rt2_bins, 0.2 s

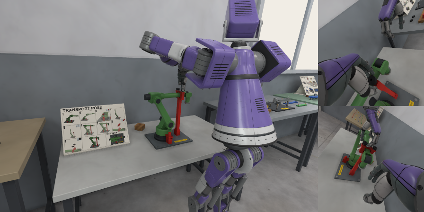R 459 -223 394, -1 -4 -100, 41 91 -4, 41, tips 15 19 124, 24 75 125, 6 75 126, -10 40 66. L 441 6 394, -1 1 -100, -85 52 1, 32, tips 14 -23 124, 24 -70 125, 6 -71 125, -10 -41 62. Base. Camera -557 675 614, 86 -42 -29, -42 -91 4

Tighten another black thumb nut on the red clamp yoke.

0 128 128 128 128 128 128 145 128 128 128 128 128 128 128 128 128 128 128 128 128 128 128 128 129 210 168 128 128 128 128 128 128 128 128 128 128 128 129 128 128 128
